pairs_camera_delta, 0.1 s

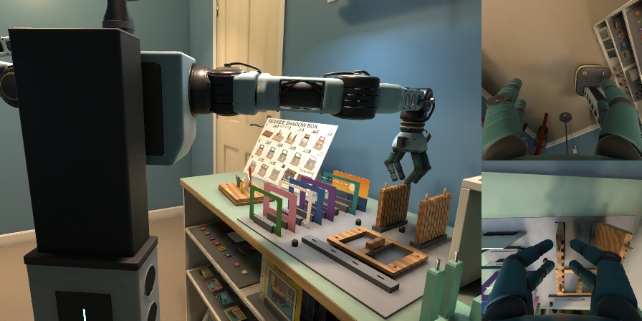R 476 50 893, -2 98 22, 52 19 -83, 23, tips 19 -20 131, 19 20 131, -19 19 131, -19 -20 131. L -662 -173 1064, -2 98 21, 100 3 -7, 112, tips 19 66 131, 19 -66 131, -19 -66 131, -19 66 131. Base. Camera 1203, 2 -98 -21

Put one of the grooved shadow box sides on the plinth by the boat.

R: position x=-2 y=+10 z=+3 rotation rx=-0.3 ry=-0.3 rz=+0.0 grip=-1 thumb thumb_x=+0 thumb_y=+0 thumb_z=+0 index index_x=+0 index_y=+0 index_z=-1 middle middle_x=+0 middle_y=+0 middle_z=+0 ring ring_x=+0 ring_y=+0 ring_z=+0 | L: position x=+0 y=+0 z=+0 rotation rx=+0.1 ry=+0.0 rz=+0.0 | base forward=+0 left=+0 turn_left=+0.0
